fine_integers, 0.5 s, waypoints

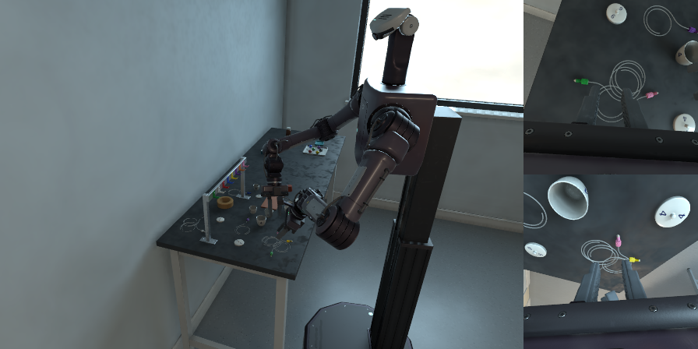R 427 -74 93, -11 45 -89, -92 -38 -8, 28. L 393 45 82, 51 -10 -86, 2 -99 13, 28. Base. Camera 291 1145 885, 14 -88 -44, -99 -16 1
42696,-7426,9288,-23173,15241,4941,2770,39258,4492,8172,29182,785,7954,2802,0,0,0

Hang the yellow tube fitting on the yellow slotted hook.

41154,-6911,6566,-23276,15758,5096,2770,33832,-912,6564,31087,1864,5049,2802,-14,23,2
